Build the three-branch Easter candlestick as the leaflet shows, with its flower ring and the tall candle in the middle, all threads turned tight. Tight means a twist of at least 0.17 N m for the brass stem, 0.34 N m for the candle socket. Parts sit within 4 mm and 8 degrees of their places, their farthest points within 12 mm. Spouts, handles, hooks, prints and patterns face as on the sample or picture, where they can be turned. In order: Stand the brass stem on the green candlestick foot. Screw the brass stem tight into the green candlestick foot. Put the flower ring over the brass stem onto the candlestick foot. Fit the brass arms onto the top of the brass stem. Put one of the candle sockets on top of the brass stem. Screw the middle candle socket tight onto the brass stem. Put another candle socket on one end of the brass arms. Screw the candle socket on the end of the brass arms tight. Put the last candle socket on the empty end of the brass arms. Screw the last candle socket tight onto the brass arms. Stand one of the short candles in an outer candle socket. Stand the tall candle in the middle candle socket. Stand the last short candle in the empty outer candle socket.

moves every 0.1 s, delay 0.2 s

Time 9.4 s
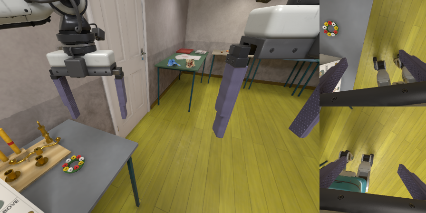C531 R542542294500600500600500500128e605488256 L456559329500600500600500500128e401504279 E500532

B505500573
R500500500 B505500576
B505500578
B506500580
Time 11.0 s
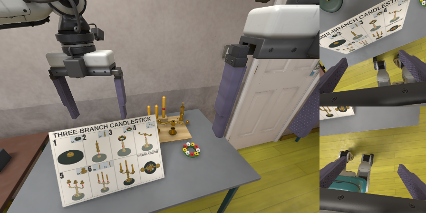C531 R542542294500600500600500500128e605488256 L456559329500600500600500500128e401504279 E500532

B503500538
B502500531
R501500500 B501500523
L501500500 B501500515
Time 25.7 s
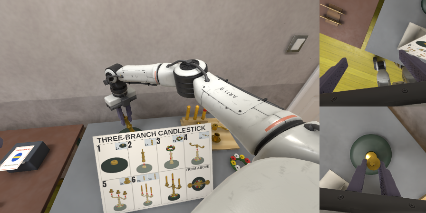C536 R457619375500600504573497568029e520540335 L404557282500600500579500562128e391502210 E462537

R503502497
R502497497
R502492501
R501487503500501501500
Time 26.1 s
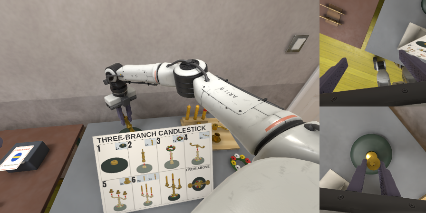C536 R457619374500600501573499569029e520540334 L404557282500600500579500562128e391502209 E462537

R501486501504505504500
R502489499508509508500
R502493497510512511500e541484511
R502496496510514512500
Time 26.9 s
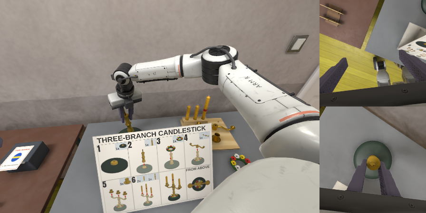C536 R458614373483596522586504550029e541532339 L404557282500600500579500562128e391502209 E462537

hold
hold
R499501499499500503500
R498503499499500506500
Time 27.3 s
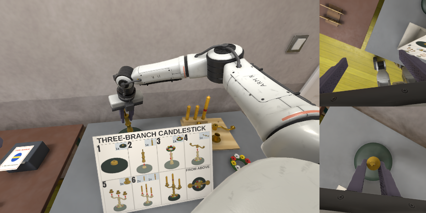C536 R458614373481595524588505548029e542532339 L404557282500600500579500562128e391502209 E462537

R500504499500500505500
R500504499
R499503500
R499503500
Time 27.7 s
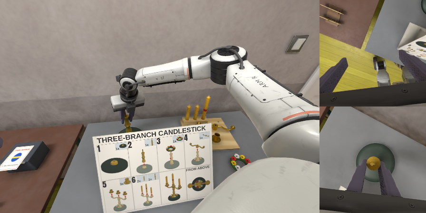C536 R458615372475594524587511548029e545534340 L404557282500600500579500562128e391502209 E462537

R500503500
R501503500
R501503500
R500504500
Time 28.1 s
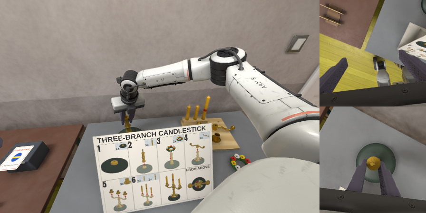C536 R457617372475594523587511548029e545534340 L404557282500600500579500562128e391502209 E462537

R500504500
R500503500
hold
hold
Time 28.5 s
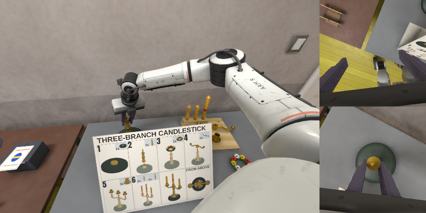C536 R458619372475594523587511548029e545535340 L404557282500600500579500562128e391502209 E462537

hold
R500501500500500500523
R500500500
hold
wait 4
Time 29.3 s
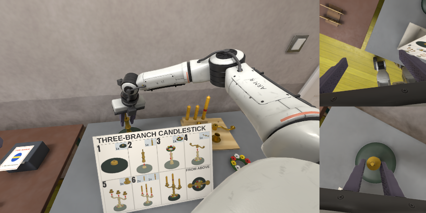C536 R458619372475594523587511548052e545535340 L404557282500600500579500562128e391502209 E462537

hold
R500507501496495496500
R500513502492491491500
R500515502490488487500
R501514501490487485500
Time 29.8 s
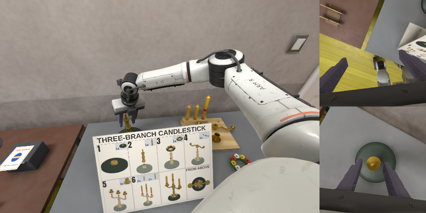C536 R458621373478596518585509551052e540537340 L404557282500600500579500562128e391502209 E462537

R500513501492488486500
R500512501494490489500
R501507501497495494500
hold
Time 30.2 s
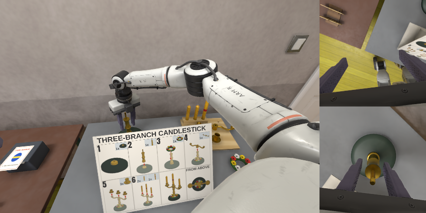C536 R458627373497600502575501566052e522544335 L404557282500600500579500562128e391502209 E462537

R501500502500500500500
R500500501
hold
R500500500501500500460
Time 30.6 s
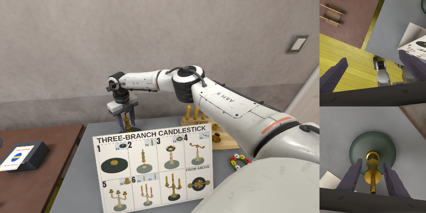C536 R458628374500600500574500568052e520545334 L404557282500600500579500562128e391502209 E462537

R500500500501500500460
R499500500500500500460
R499500500500502500500
R500500500500507500460
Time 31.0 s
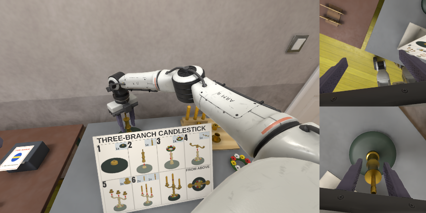C536 R458628373500600500573500568051e520545334 L404557282500600500579500562128e391502209 E462537

R500500499500525500500
R500500499500544500500
R500500499500552500500
R500500499500554500500
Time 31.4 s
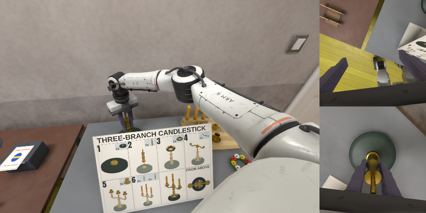C536 R458628373500600500589500545031e520544334 L404557282500600500579500562128e391502209 E462537

R500500499500554500500
R500500499500553500500e499494499
R500500499500553500500
R500500499501554500500
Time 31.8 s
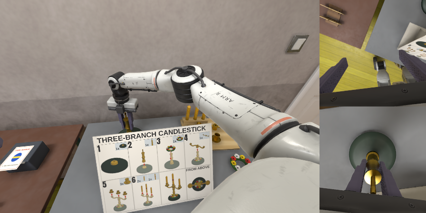C536 R458628373500600500594500466031e519543334 L404557282500600500579500562128e391502209 E462537

R500500499501554500500
R500500499501551501500
R500500499501538501500
R500500499501525501500
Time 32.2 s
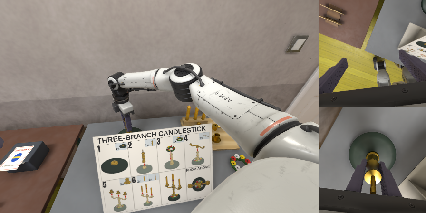C536 R458628373501600500540500408031e518543333 L404558282500600500579500562128e391502209 E462537

R500500499501519500500
R500500499501517500500
R500500499501517500500
R500500499501520500500
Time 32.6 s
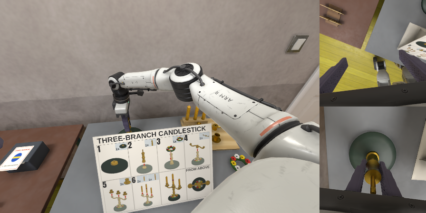C536 R458628373500600500502500400031e518543333 L404558282500600500579500562128e391502209 E462537

R500500499501533500500
R500500499501546500500
R500500499501552500500
R500500499501553500500
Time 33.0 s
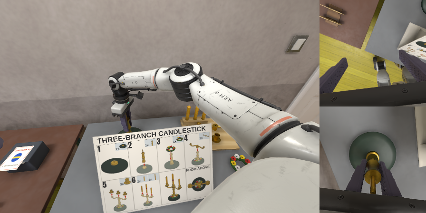C536 R458629373500600500460500409031e518542333 L404558282500600500579500562128e391502209 E462537

R500500499501554499500
R500500499500551499500e496494498 Le501500500
R500500499500538499500
R500500499500525499500
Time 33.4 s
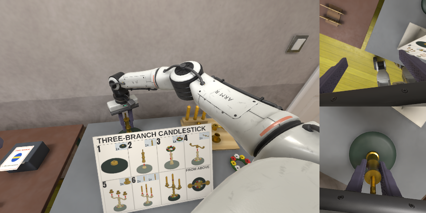C536 R458629374499600500406499466031e518541333 L404558282500600500579500562128e391502209 E462537

R500500499500519499500
R500500499500518499500
R500500499500517499500
R500500499500520499500
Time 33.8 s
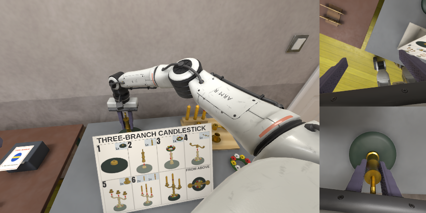C536 R458628374499600500400499505031e518540333 L404557282500600500579500562128e391502209 E462537

R500500499500533499500
R500500499500546500500
R500500499500552500500
R500500499500553500500
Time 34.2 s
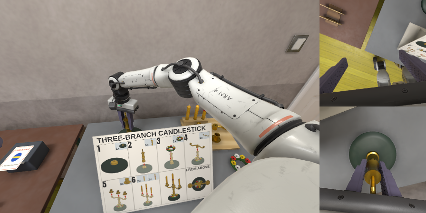C536 R458628373500600500412499547031e518539333 L404557282500600500579500562128e391502209 E462537

R500500499500553500500
R500500499500554500510
R500500499500554500509
R500500499500550500500
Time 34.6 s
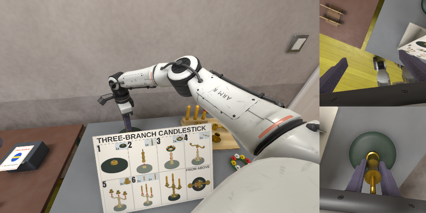C536 R458628373500600500473500596031e517538333 L404557282500600500579500562128e391502209 E462537

R500500499500531500500
hold
hold
R500500501500500500500
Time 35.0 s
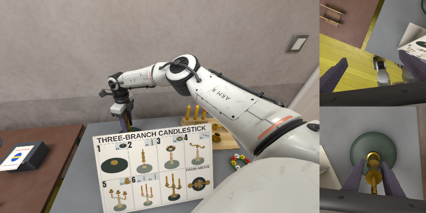C536 R458628373500600500530500595040e516537333 L404557282500600500579500562128e391502209 E462537

hold
hold
hold
R500500500500477500500
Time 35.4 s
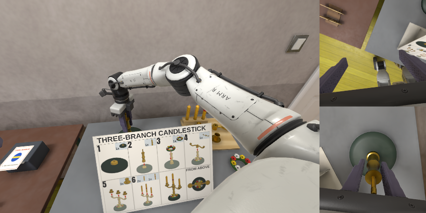C536 R458628373500600500531500595040e516537332 L404557282500600500579500562128e391502209 E462537

R500500500500455500500
R501500500500448500500
R501500501500447500500
R500500500500446500500
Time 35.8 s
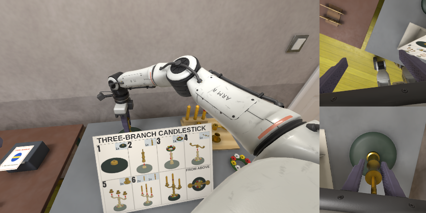C536 R458628373500600500477500597040e517538333 L404557282500600500579500562128e391502209 E462537

R499500500500446500500
R500500500500447500500
R500500500500447500500
R500500500500447500500
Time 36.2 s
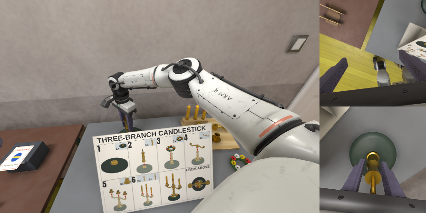C536 R458628373500600500413500550040e518540333 L404557282500600500579500562128e391502209 E462537

R500500500500447500500
R500501501500447500500
R500501500500447500500
R500500500500447500500
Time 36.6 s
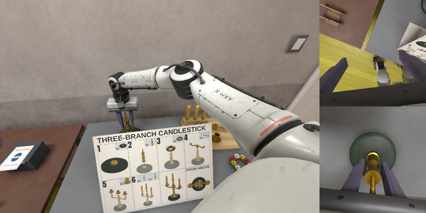C536 R458628373500600500404500471040e519541334 L404557282500600500579500562128e391502209 E462537

R500499500500446500500
R500500500500446500500
R500500500500447500500
R500500500500447499500
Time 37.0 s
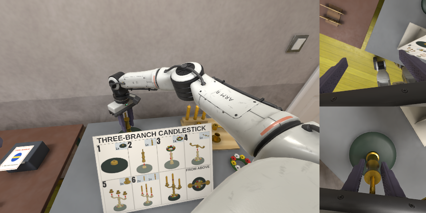C536 R458628373500600500456500410040e519543334 L404557282500600500579500562128e391502209 E462537

R500500499500447499500
R499501499500447500500
R500500500499447500500
R500500501500447500500
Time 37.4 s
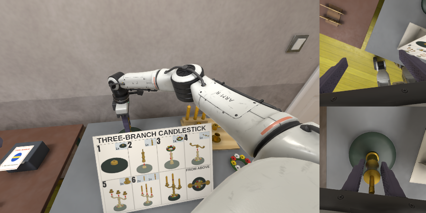C536 R458628373500600501534500406040e520544334 L404557282500600500579500562128e391502209 E462537

R499500500500446500500
R500500500500446500500
R500500500500447500500
R501500500500447499500e497498500
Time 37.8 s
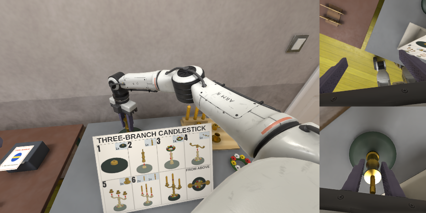C536 R457628373500600500592500461040e520545334 L404557282500600500579500562128e391502209 E462537

R501500500500447499500
R499499500500447500500
R500500500499450500460
R501501500500466500500
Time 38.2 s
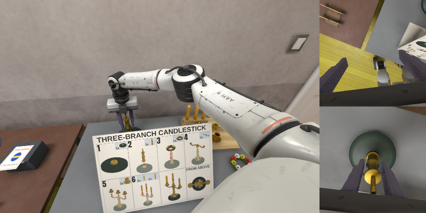C536 R458628373500600501592500540040e520544334 L404557282500600500579500562128e391502209 E462537

R500500500500485500500
R499500500500497500500
R499500500500506500500
R499500500500525500500
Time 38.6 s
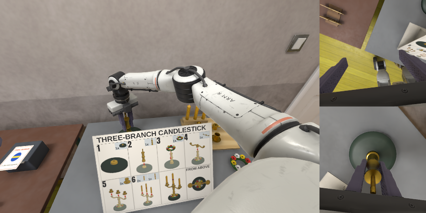C536 R458628373500600500575500566030e520545334 L404557282500600500579500562128e391502209 E462537

R499500500500544500500
R500500500500553500500
R500500500500554500500
R500500500500554500500
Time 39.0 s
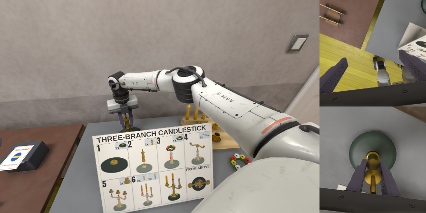C536 R458628373500600500599500516030e520545334 L404557282500600500579500562128e391502209 E462537

R500500500500554500500
R500500500500554500500
R500500500501554500500e499496500
R500500500501554500500
